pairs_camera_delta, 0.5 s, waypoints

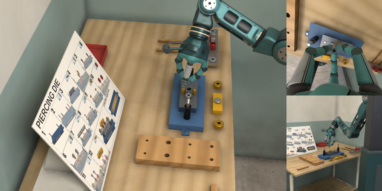R 138 -54 1473, -14 73 67, 30 -62 73, 15, tips 0 -15 152, 14 8 152, -13 8 152. Base. Camera 1849, 0 -76 -66

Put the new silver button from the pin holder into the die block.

position x=+15 y=-2 z=+56 rotation rx=-1.1 ry=-3.0 rz=-12.0 grip=-14 thumb thumb_x=+0 thumb_y=+11 thumb_z=-5 index index_x=-13 index_y=-8 index_z=-7 middle middle_x=+14 middle_y=-9 middle_z=-8 | base forward=+0 left=+0 turn_left=+0.0
